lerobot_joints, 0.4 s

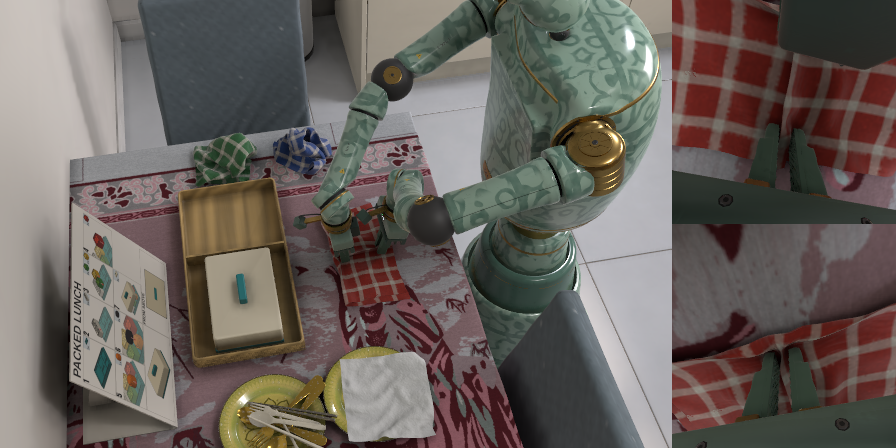R joints 79 -12 -124 41 -92 72 30, 483 28 15, -11 1 -99, 1 -100 -1, 12. L joints 83 6 -127 96 73 -69 129, 393 22 16, 23 1 -97, 2 -100 0, 12. Torso joints 348. Base. Camera 698 1173 1629, -10 -61 -79, -98 19 -1
{"right_j1.pos": 78.7, "right_j2.pos": -11.6, "right_j3.pos": -124.1, "right_j4.pos": 40.6, "right_j5.pos": -91.7, "right_j6.pos": 71.8, "right_j7.pos": 30.1, "right_grip.pos": 11, "left_j1.pos": 83.5, "left_j2.pos": 6.3, "left_j3.pos": -126.5, "left_j4.pos": 96.0, "left_j5.pos": 73.3, "left_j6.pos": -69.0, "left_j7.pos": 128.8, "left_grip.pos": 11, "t1.pos": 348.3, "forward.pos": 0.0, "left.pos": 0.0, "turn_left.pos": 0.0}

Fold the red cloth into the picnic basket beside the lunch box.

{"right_j1.pos": 77.4, "right_j2.pos": -12.3, "right_j3.pos": -124.2, "right_j4.pos": 38.4, "right_j5.pos": -91.4, "right_j6.pos": 72.1, "right_j7.pos": 28.6, "right_grip.pos": 5, "left_j1.pos": 82.6, "left_j2.pos": 6.3, "left_j3.pos": -126.7, "left_j4.pos": 94.7, "left_j5.pos": 72.9, "left_j6.pos": -68.1, "left_j7.pos": 127.8, "left_grip.pos": 4, "t1.pos": 347.3, "forward.pos": 0.0, "left.pos": 0.0, "turn_left.pos": 0.0}
